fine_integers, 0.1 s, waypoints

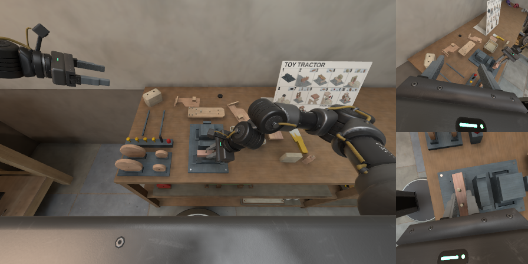R 400 -50 864, 15 50 -85, 98 0 17, 21. L 557 317 1125, 43 -75 -50, -86 -50 0, 80. Base. Head 0 55. Camera 122 0 1413, 57 0 -82, 0 -100 0
39978,-4994,86439,-19417,-20317,-7031,2079,55739,31738,112541,20470,-11765,11764,8000,0,0,0,-18,9592

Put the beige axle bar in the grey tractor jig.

39991,-4973,85271,-19416,-20324,-7024,955,55775,31744,112613,20403,-11944,11768,8000,2,-1,4,-137,9555
